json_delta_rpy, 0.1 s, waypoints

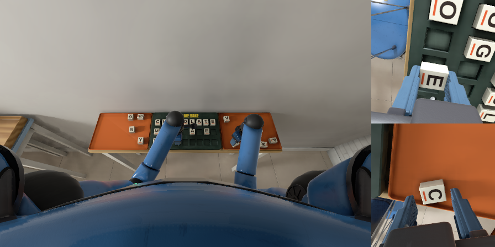R 390 -291 53, 0 0 -100, 42 -91 0, 50. L 397 43 66, 0 0 -100, 100 0 0, 37. Base. Head 0 62. Camera 95 0 821, 47 0 -88, 0 -100 0

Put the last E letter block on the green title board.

{"right": {"position": {"x": 0.0, "y": 0.0, "z": -10.0}, "rotation": {"roll": 0.0, "pitch": -0.1, "yaw": 0.2}}, "left": {"position": {"x": 0.0, "y": 0.0, "z": -15.0}, "rotation": {"roll": 0.1, "pitch": 0.0, "yaw": -0.3}, "grip": 0.00}, "base": {"forward": 0.2, "left": 0.1, "turn_left": 0.0}, "head": {"pan": -0.4, "tilt": -0.1}}
